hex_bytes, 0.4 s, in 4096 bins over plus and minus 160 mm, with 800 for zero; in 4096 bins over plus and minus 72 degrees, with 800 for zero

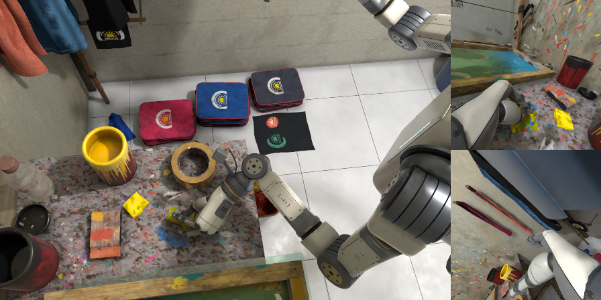R 77 610 667, -58 9 -81, -80 12 58, 96, tips 15 -12 123, 21 106 124, 4 106 125, -13 107 122, -28 104 102. L -65 862 203, -78 62 3, 13 12 98, 0, tips 7 -47 123, 22 -42 123, 5 -58 129, -10 -43 55, -22 -42 50. Camera 1658, 5 91 40, 100 -5 0

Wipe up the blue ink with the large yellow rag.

8008008018008008000008008008008008008008008008008008008008008008007657B387F800800800FFF800800800800800800800800800800800800800800800
